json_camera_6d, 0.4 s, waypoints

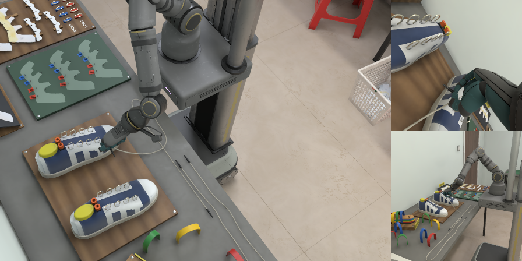R -261 52 1370, -35 39 85, -80 35 -49, 0, tips 15 32 90, 16 46 92, 5 38 54. Base. Camera 2103, 9 -55 -83
{"arm": {"position": [-0.261, 0.052, 1.370], "rotation": [0.486, 0.852, -0.196, -0.802, 0.346, -0.488], "gripper": 0.000, "thumb": [0.015, 0.032, 0.090], "index": [0.016, 0.046, 0.092], "middle": [0.005, 0.038, 0.054]}, "base": [0.000, 0.000, 0.000]}

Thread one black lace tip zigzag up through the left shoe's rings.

{"arm": {"position": [-0.334, 0.057, 1.316], "rotation": [0.330, 0.903, 0.274, -0.819, 0.418, -0.392], "gripper": 0.000, "thumb": [0.015, 0.035, 0.089], "index": [0.017, 0.042, 0.090], "middle": [0.005, 0.037, 0.054]}, "base": [0.000, 0.000, 0.000]}
